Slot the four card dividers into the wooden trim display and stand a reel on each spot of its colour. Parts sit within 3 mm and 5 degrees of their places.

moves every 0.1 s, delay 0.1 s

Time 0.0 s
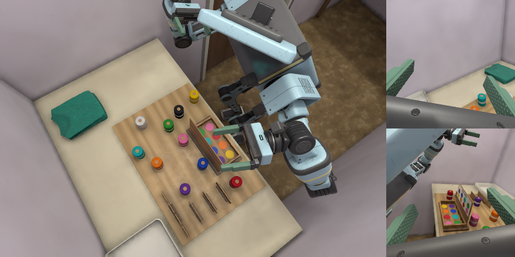C571 R510680408538508408415464462110e492752468 L522653288401507486490538592110e620709274

hold
B501503500
B504510499
B508517498
B509519497
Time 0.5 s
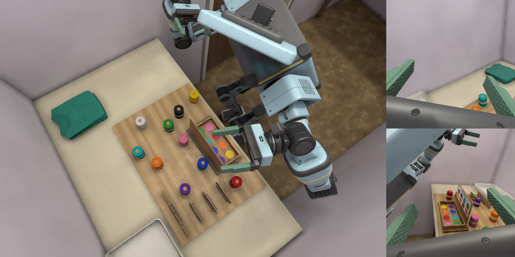C571 R509679405537508408415464462110e492752465 L521653285401507487490538592110e619709270

B507515498
B503507499
hold
hold
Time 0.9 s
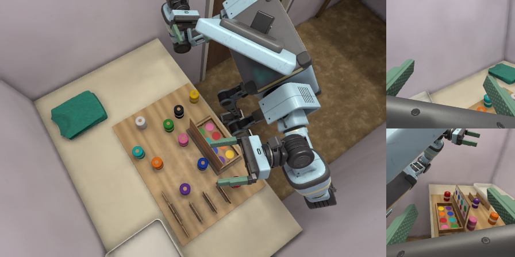C571 R509679400537508407414464463110e491752460 L520653280401507487491538592110e618709265

hold
hold
hold
hold
R500504500 L498505498500500500460
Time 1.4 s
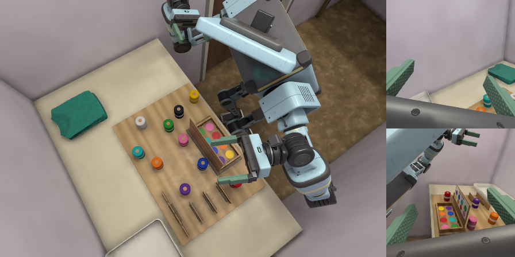C571 R509679400537508407414464463110e491752461 L520653280401507487491538592110e618709265

R501510499499499499500 L495512495500501499460
R501520498498499497500 L491523491502504497460
R502528498498499496500 L488532488503506494460
R503532497498499496500 L487535487504509491460
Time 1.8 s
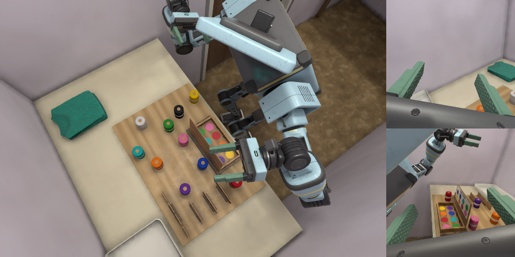C571 R509686400538505408414466463110e497761462 L518661278401511491496537593067e612719265

R503533497498498496500e530534499 L488533487504512489467
R502530498498498496500 L488532487504513489500
R502524498499499497500 L488532487503512488500
R501516498499499498500 L488533487502512487500
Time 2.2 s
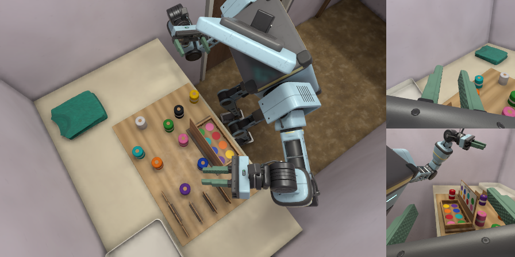C571 R510699399540499409413470462110e510774462 L512675272404526510518530594026e610723265

R501510499 L489532487502512487500
R500505500500500499500 L489532487502512488500e496487498
R500501500 L489532486501511488500e484495498
L488532486500511487500e473503499
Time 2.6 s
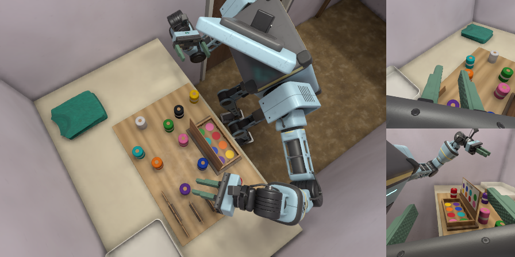C571 R511703399541498409412472461110e512776462 L507690266414543528540521589026e608718264

L488534486499511487500
L487535487498512487500
L487535487497512487500
L487535486496511487500
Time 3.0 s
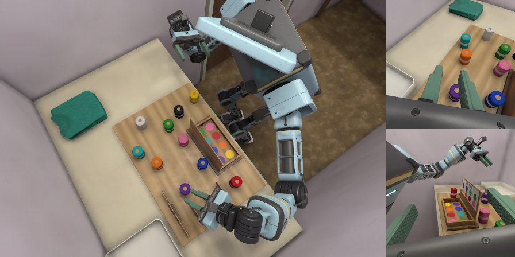C571 R511703398541498409412472461110e512776462 L502705260431559541559513580026e591721264

L488536486495511487500
L488536487494511487500
L487537487494510488500
L487538486493510489500
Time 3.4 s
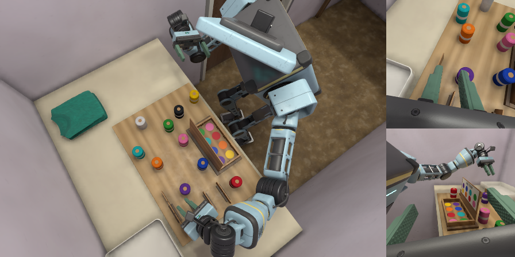C571 R511703398541498409412472461110e512776462 L496721254451574547574505568026e575718268

L488538486493509490500
L489534488494507492500
L492529491496504495500
L495521494
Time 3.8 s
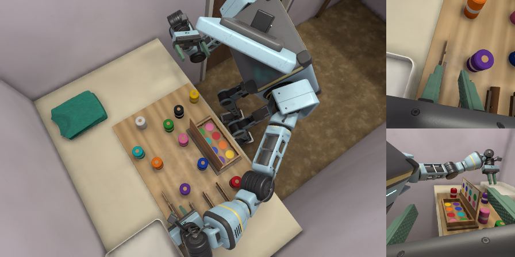C571 R511703398541498409412472461110e512776462 L492736248468583546582500557026e563714272

L497513496499500500500
L499506498
hold
hold
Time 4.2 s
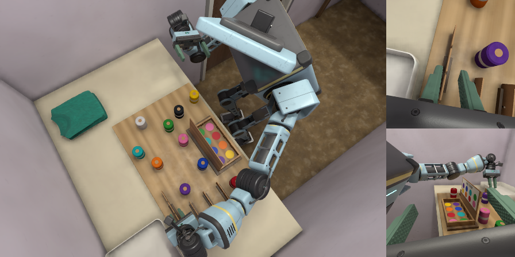C571 R511703398541498409412472461110e512776462 L491741247469584545582500557026e563715272

L499504500
L497509501
L495514504500501500500
L493517505
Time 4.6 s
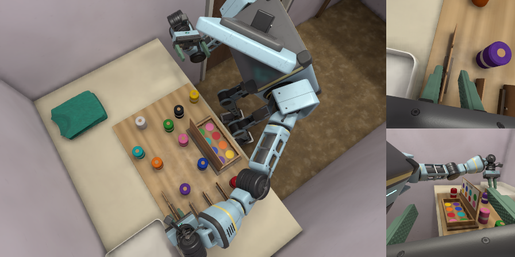C571 R511703398541498409412472461110e512776462 L490744247469584545582500557026e562717273

L495518503
L498517501499500500500
L500512500
L500508500
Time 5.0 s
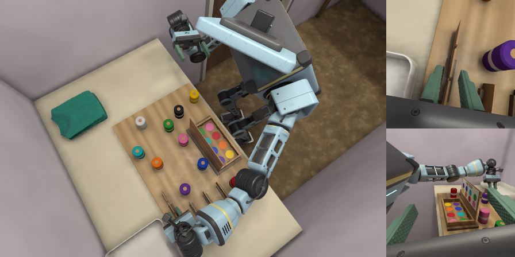C571 R511703398541498409412472461110e512776462 L488752248470584544583501556026e563721273

L500504500
hold
hold
hold
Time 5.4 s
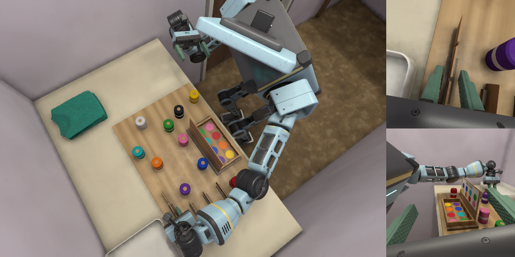C571 R511703398541498409412472461110e512776462 L488753248469584544583501556026e563721273

L500500500500500500474
hold
hold
hold
L500497500
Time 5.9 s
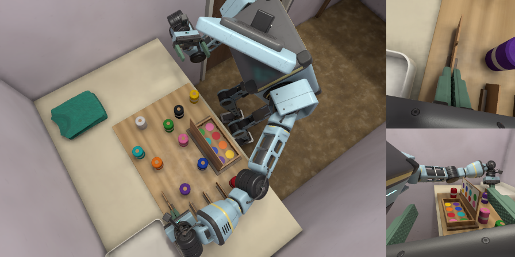C571 R511703398541498409412472461110e512776462 L488753248469584544583501556003e563721273

L500491500
L501481501
L503470504
L508463511
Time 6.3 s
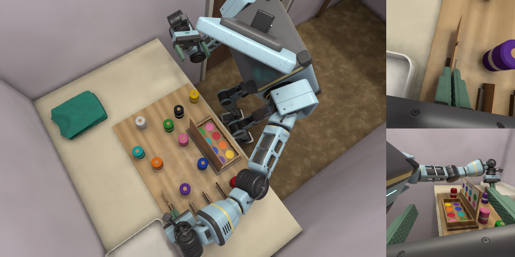C571 R511703398541498409412472461110e512776462 L488747249469584544583501556003e563718272

L514461520e523495489
L519463527e531494486
L522467532e533494487
L524470535
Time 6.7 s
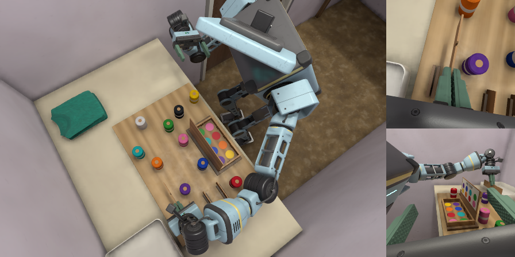C571 R511703398541498409412472461110e512776462 L495730258469585544583501556003e575716267

L524472535
L524473535
L525473536
L526474536
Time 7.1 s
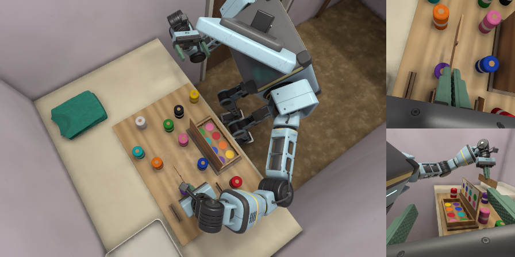C571 R511703398541498409412472461110e512776462 L505718274469584544583501556003e585714265

L526475536
L525478537501500499500
L526481539
L526486541501500500500
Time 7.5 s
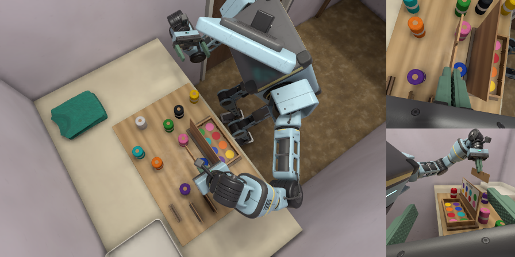C571 R511703398541498409412472461110e512776462 L516708291470585544583500556003e592712264

L525494543
L523505543
L520515542e521496499
L517525538e526499499
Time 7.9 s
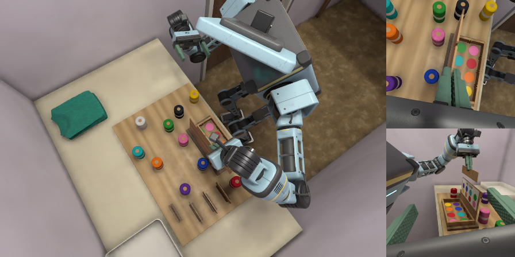C571 R511703399541498409412472461110e512776462 L527707310470584544583500556003e599711263

L514534532e526503500
L510541525e525501502
L506544518
L503541511
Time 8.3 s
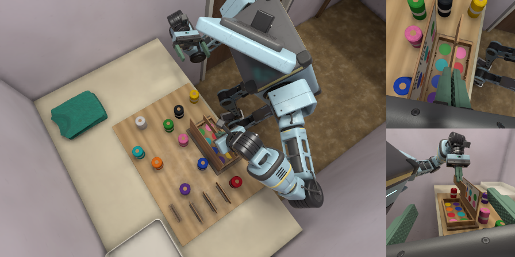C571 R511703398541498409412472461110e512776462 L532723323470584545583499556003e611710264

L502535505
L501526502
L500517501
L500509500
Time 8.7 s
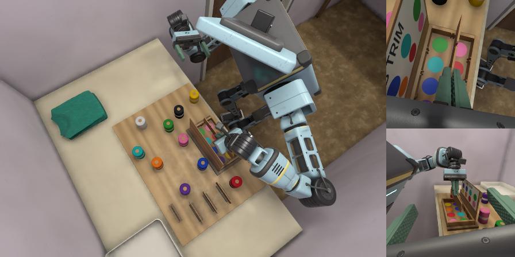C571 R511703398541498409412472461110e512776462 L533737325470584545583499556003e616709265

hold
hold
hold
L498503500498500499500
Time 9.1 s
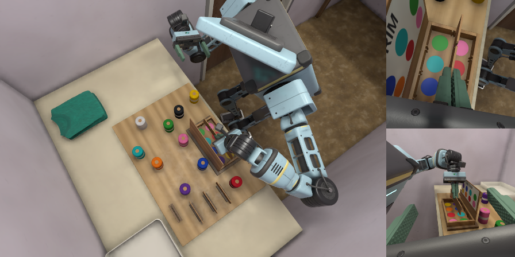C571 R511703398541498409412472461110e512776462 L533738325470584545583499556003e617708265

L496506500496500498500
L496507500497501498500
L498508500498501499500
L499509500
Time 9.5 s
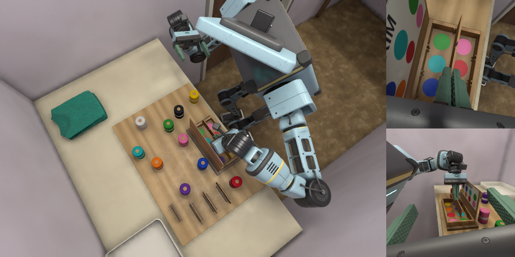C571 R511703398541498409412472461110e512776462 L532741325472587542583500555003e612712264

L500508500499500500500
L500506501
L499504501
L499504501502500501500
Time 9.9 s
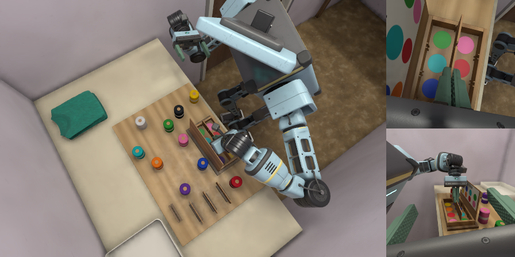C571 R511703398541498409412472461110e512776462 L532744325472587541583500555003e612713264

L500505499504500502500
L501506499503500502500
L501507499
L501509499501500501500
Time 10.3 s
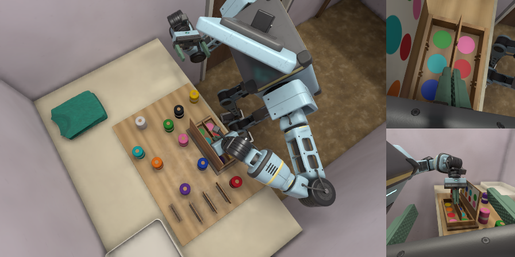C571 R511703399541498409412472461110e512776462 L532747325470585544583500555003e616710265

L500510499
L500508500
L500506500
hold
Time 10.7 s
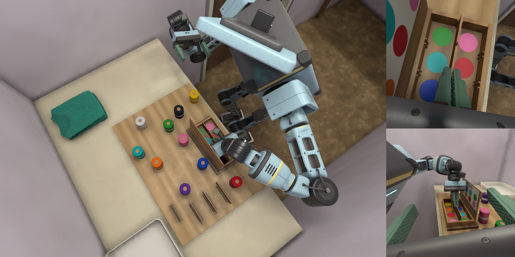C571 R511703398541498409412472461110e512776462 L532750325470584545583500556003e617709265

hold
hold
L500501500500500499524
hold
hold
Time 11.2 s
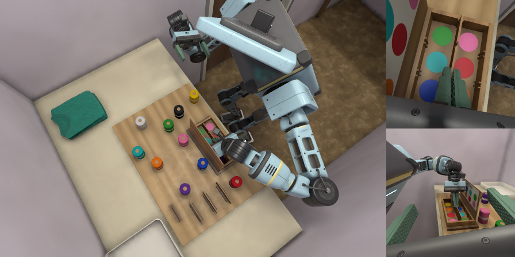C571 R511703398541498409412472461110e512776462 L532751325470584545583500556010e617709265

L500500500
hold
hold
L500496500
L500490500
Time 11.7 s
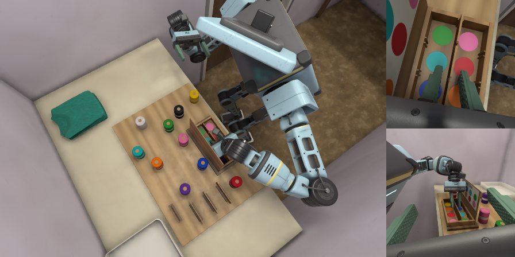C571 R511703398541498409412472461110e512776462 L532751325470584545583500556027e617709265

L502480498
L506468496
L514464488
L524468477500500501500e540471513
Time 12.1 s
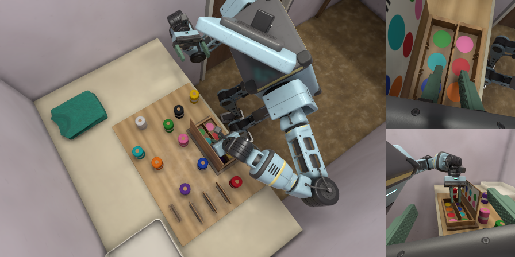C571 R511703398541498409412472461110e512776462 L534740324470584545583500555027e621705266

L530474467
L530480461
L523485456501500500500
L514487452
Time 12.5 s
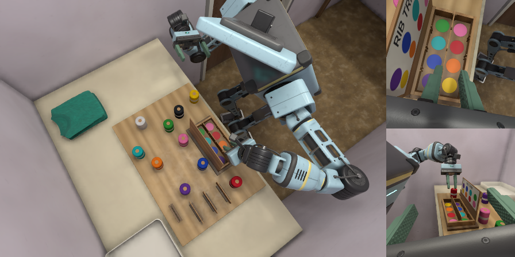C571 R511703399541498409412472461110e512776462 L546729308469584545583501556027e641693276

L502490451501500500500
L488493451
L476496453
L469498457501501500500
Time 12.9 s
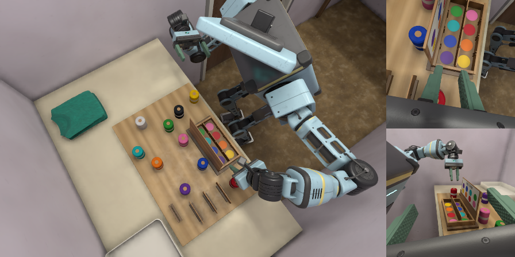C571 R511703399541498409412472461110e512776462 L546725287468583546583501556027e636696273

L464501461
L460503463
L458507465500499500500
L456511468e442532493
